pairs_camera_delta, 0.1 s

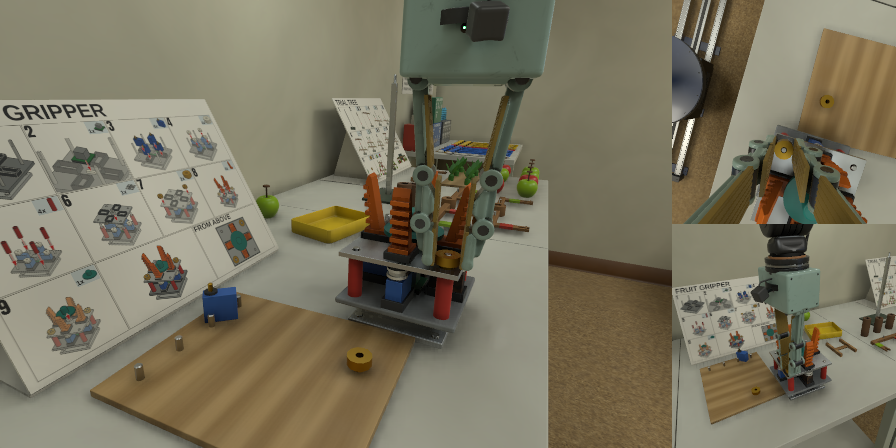R 121 19 424, -2 95 30, -95 -11 29, 26. Base. Camera 278, 2 -95 -31

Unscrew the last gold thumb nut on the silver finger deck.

position x=+1 y=+0 z=+1 rotation rx=+1.1 ry=-19.9 rz=-6.6 grip=-25 | base forward=+0 left=+0 turn_left=+0.0
